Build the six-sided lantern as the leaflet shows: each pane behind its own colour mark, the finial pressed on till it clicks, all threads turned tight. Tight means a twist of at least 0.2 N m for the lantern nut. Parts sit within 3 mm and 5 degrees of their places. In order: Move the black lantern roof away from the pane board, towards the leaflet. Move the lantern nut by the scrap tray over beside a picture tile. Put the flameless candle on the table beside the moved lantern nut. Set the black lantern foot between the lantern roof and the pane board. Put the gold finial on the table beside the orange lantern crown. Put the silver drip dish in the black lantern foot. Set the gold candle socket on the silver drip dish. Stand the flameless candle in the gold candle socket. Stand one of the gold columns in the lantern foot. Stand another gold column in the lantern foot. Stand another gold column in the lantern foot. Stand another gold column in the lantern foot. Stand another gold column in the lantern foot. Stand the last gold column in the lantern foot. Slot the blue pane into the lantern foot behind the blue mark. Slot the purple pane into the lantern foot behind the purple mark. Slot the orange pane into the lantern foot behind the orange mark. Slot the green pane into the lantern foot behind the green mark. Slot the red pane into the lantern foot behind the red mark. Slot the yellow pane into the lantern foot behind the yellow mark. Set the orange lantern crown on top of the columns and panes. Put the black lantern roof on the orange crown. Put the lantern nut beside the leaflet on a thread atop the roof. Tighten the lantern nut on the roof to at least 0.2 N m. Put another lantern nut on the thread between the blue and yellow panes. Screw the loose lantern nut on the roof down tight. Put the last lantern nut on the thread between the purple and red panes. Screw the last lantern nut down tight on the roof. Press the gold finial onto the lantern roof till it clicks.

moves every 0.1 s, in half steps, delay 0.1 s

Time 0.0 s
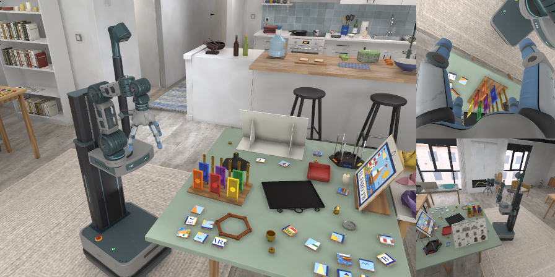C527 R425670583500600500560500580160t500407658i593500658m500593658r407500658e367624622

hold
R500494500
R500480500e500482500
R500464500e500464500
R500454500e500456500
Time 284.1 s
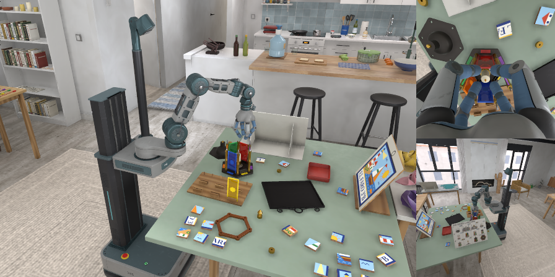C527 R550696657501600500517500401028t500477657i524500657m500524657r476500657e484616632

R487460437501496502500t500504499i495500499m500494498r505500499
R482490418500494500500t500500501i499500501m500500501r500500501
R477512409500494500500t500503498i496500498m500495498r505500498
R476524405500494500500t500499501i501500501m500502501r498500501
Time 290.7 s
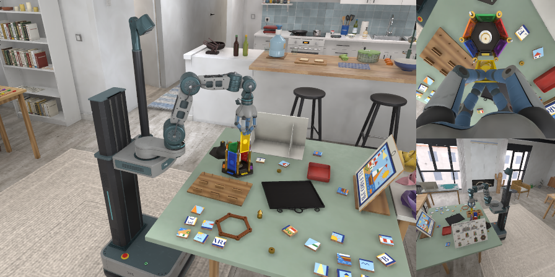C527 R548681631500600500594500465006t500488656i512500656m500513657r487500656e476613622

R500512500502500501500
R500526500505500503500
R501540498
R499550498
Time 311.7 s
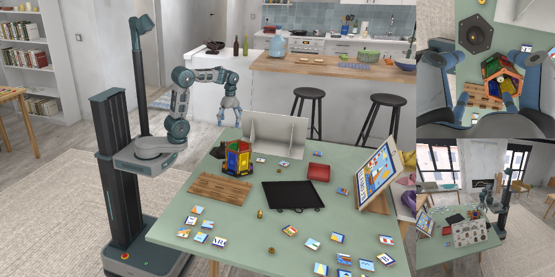C527 R528685679500600500562500422107t500438658i564500658m500564658r434500658e467610643

R471530571501468502500t500512500i488500500m500488500r511500500
R477556555501470502500t500512500i488500500m500488500r511500500
R485580534502476499500t500512500i488500500m500488500r512500500
R494594514502486499500t500512500i488500500m500488500r512500500
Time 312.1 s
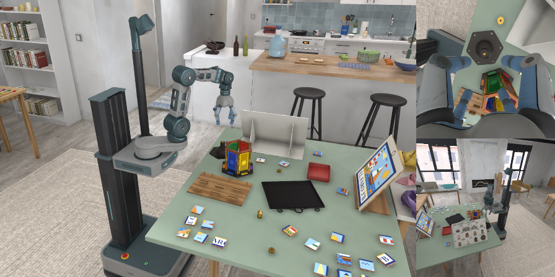C527 R522694693499600499579500438077t500453658i550500658m500550658r447500658e469611649

R499598502t500506500i488500500m500488500r513500500
R500600500t500505500i494500500m500494500r512500500
R499588498i495500500m500495500r507500500
R499564498t500503499i497500499m500497499r503500499
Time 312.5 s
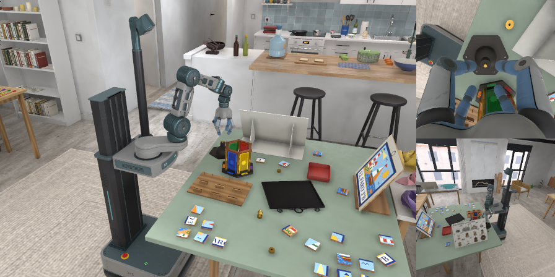C527 R522715694499600500581501442056t500463658i538500658m500538658r462500658e476614655

R501540498t500501500i498500500m500498500r502500500
hold
Rr501500500
hold
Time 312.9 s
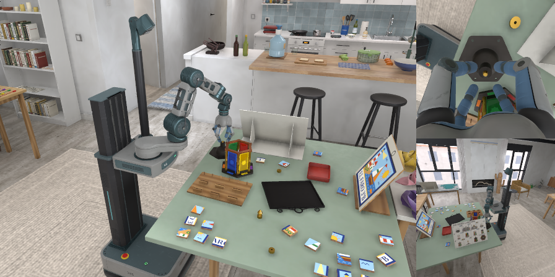C527 R522722694499600500581501441052t500465658i536500658m500536658r464500658e477615656

R500500500
hold
hold
R498520499
R496540499
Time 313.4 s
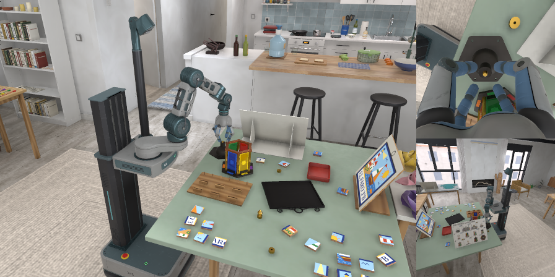C527 R522724694500600500581501441052t500464658i536500658m500536658r464500658e478615657

R498546501
R500538500
R500522500
hold
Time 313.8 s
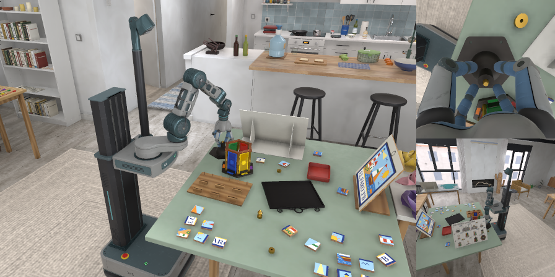C527 R522732694499600500581501441052t500464658i536500658m500536658r464500658e482617660

hold
Rt500506500i493500500m500494500r507500500
Rt500513500i487500500m500487500r513500500
Rt500513500i487500500m500487500r513500500
Rt500512500i487500500m500487500r513500500
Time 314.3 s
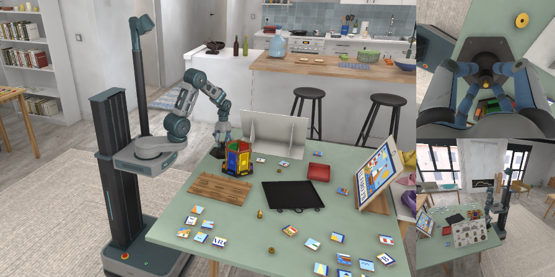C527 R522732694500600500581501441036t500473658i528500658m500528658r473500658e481617660

Rt500504499i494500498m500494498r506500498
Rt500510494i484500491m500483491r517500491
Rt500517489i473500483m500472482r528500482
Rt500513493i480500489m500479488r521500488
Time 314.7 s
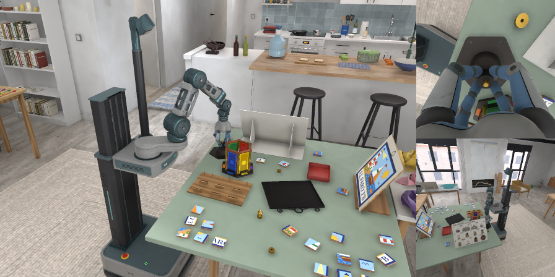C527 R522732694499600500581501441026t500478657i522500657m500524658r477500658e482617660

R499492498t500514493i478500488m500476487r524500487
R501470496t500514492i477500487r524500486
R502446493m500475486r525500486
R506416486500496500500t500515492i475500486m500474485r526500485
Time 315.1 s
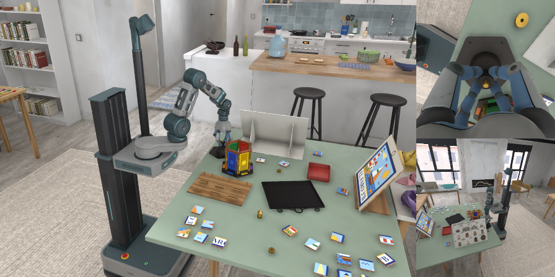C527 R522728693500600500581500441026t500479656i522500657m500524657r477500657e479616657

R509398481500494500500t500518491i472500483m500470482r529500482
R510390478500492500500t500520489i469500480m500467479r533500479
R510390476500490500500t500521489i468500479m500466478r534500478
R510390476500488500500
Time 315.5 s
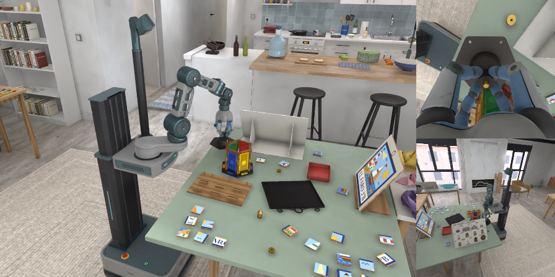C527 R523707689500600501584500446025t500479656i522500657m500523657r477500657e471611648

R511394474498488501500
R517404459498490501500
R525420443499490502500
R533448421501488502500
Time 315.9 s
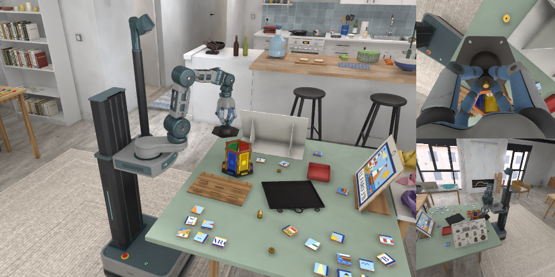C527 R526686682500600500588500453025t500479656i522500657m500523657r478500657e467610641

R539478407500488500500
R541500400500490500500
R540508398498490501500
R538510403498490501500
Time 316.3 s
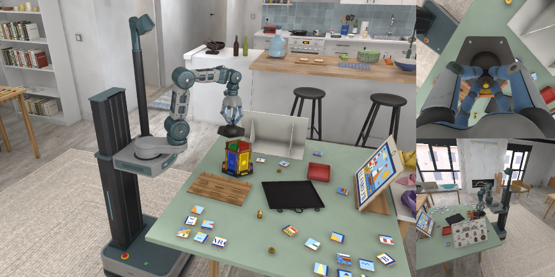C527 R535683662499600501592501460025t500479656i522500657m500523657r478500657e469610633

R535510414499494498500
R525516438
R514518464
R506510486
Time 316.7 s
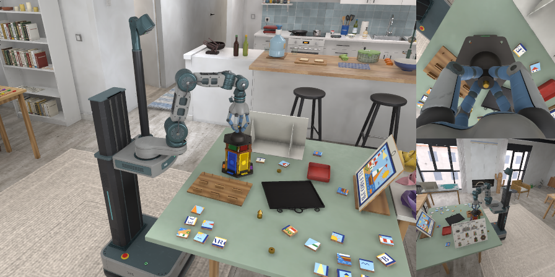C527 R541686646500600501593500464025t500479656i522500657m500523657r478500657e472611629

hold
R499496498500500500500
R498498501
hold
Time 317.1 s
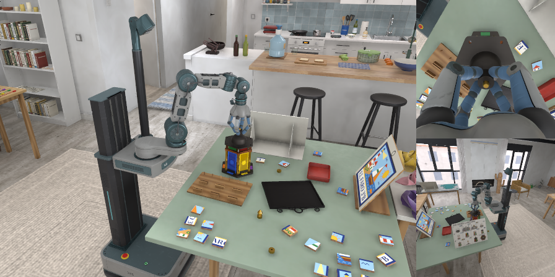C527 R542687645500600501593500464025t500479656i522500657m500523657r478500657e472611628

hold
R496500501499498498500e498500494
R495506504e496500493
R496508501499498498500
R500508500
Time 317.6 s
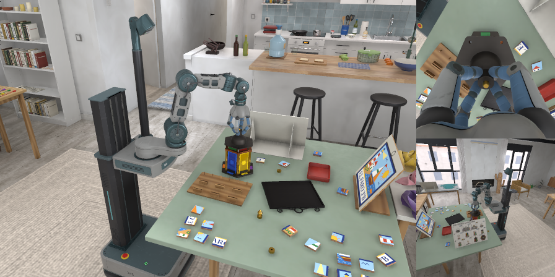C527 R541689646501600500594500465025t500479656i522500657m500523657r478500657e472611628

R500508500
R498508501
R498508501
R500508500t500520489m499466477
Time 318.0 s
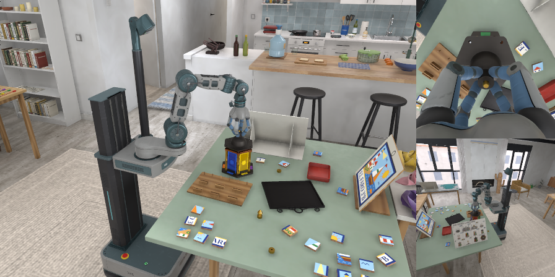C527 R541691646501600500594499465025t500479656i522500657m500523657r478500657e472611628

R500510500
R498510501
R498508501
R500508500
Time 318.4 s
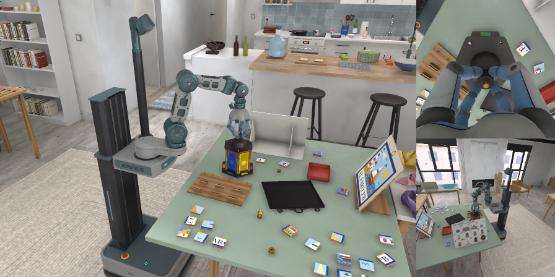C527 R541694646501600500594499465025t500479656i522500657m500523657r478500657e473611628

hold
R500498500t500519490i468501479m499466478
hold
hold
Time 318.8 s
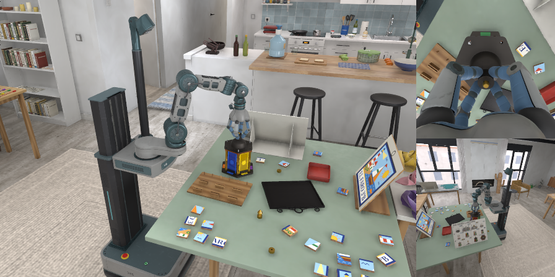C527 R541694646501600500594499466025t500479656i521500657m500523657r478500657e473611628

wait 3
Rt500518490i469501480m499467479r533501479
R500500500t500509496i484500492m499483492r517500492
Rt500499500i501500500m500501500r499500500
Rt500498500i502500500m500502500r498500500
Rt500496500i504500500m500504500r496500500
Rt500492500i508500500m500507500r492500500
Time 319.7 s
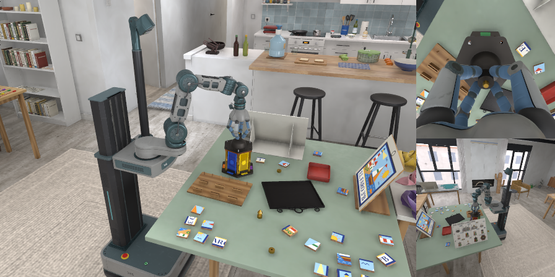C527 R541694646501600500594499466031t500476656i524500657m500526657r474500657e473611628

Rt500491501i509500500m500507500r492500500
Rt500494501i506500500m500504500r495500500
Rm500502500
R498484501
